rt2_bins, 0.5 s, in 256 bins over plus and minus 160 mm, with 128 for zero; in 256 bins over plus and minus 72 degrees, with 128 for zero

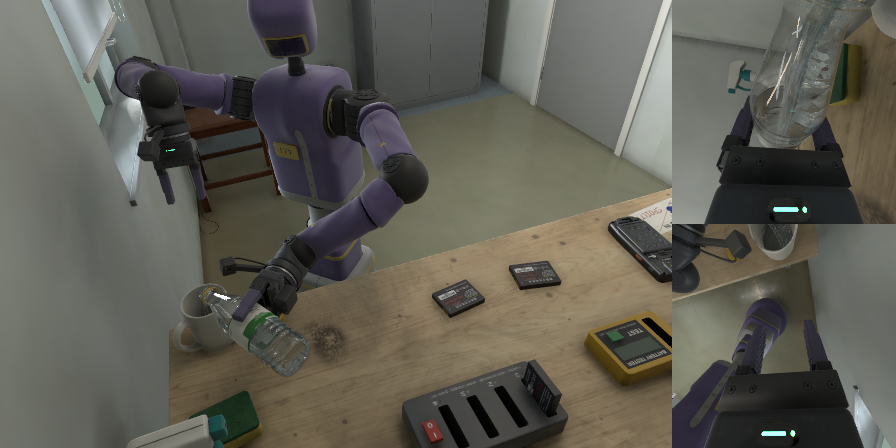R 397 -26 225, 25 19 -95, 61 -79 0, 43. L 533 185 121, 100 9 0, 0 -1 -100, 58. Camera 828 558 648, -66 -43 -61, -48 87 -10

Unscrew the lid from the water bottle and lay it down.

0 128 128 128 128 128 128 93 128 128 129 130 128 128 75
